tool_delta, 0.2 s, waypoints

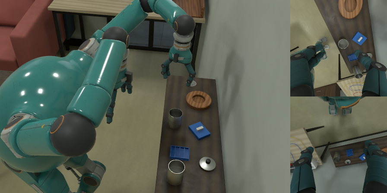R -67 653 694, 0 100 0, 31 0 95, 126, tips 0 -75 146, 12 74 147, -12 74 147. L 149 725 921, 0 100 0, 83 0 -56, 80, tips 0 50 146, 12 -47 147, -12 -47 147. Base. Camera 950, 2 67 74, 100 -3 0

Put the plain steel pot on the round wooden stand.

R500500500 L493507526500499457496t500500499i500502500m500502500 B500500500
